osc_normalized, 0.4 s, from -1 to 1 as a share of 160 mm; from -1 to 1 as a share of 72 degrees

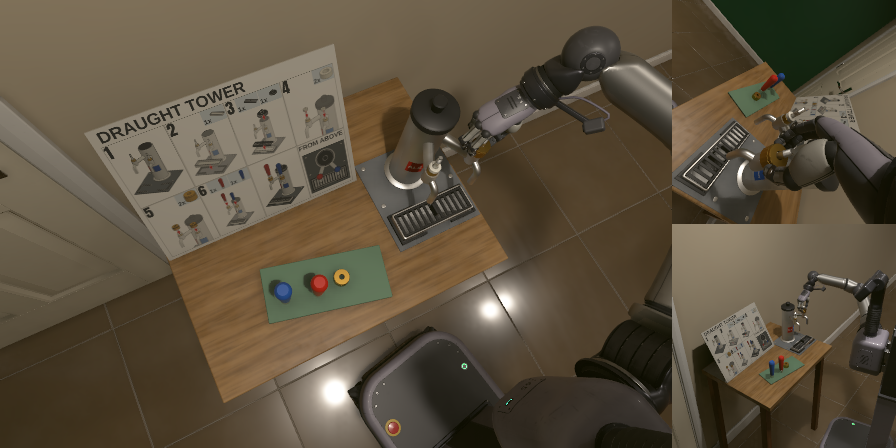R 484 -190 1028, 0 0 -100, 28 96 0, 25, tips 13 21 104, 20 58 105, 5 58 105, -8 34 51. Base. Camera 371 255 1668, 21 -24 -95, -60 -80 7

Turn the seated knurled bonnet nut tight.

[-0.005, 0.000, 0.002, -0.002, 0.003, -0.661, 0.75, 0.000, 0.000, 0.000, 0.000, 0.000, 0.000, 0.000, 0.000, 0.000, 0.000, 0.003, -0.015, 0.000, 0.000, 0.000]
